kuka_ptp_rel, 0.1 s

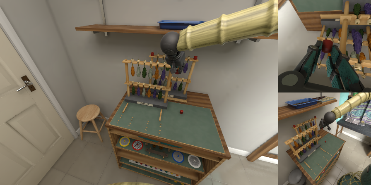R joints 140 24 55 111 85 76 -76, 767 -81 381, 63 -32 -71, 44 90 -2, 22. Torso joints 645. Camera 135 18 648, 78 17 -60, 21 -98 0

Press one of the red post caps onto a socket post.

PTP_REL {A1 -0.37, A2 0.28, A3 0.62, A4 -1.60, A5 -0.72, A6 -2.25, A7 -4.06}
GRIP(10.0)
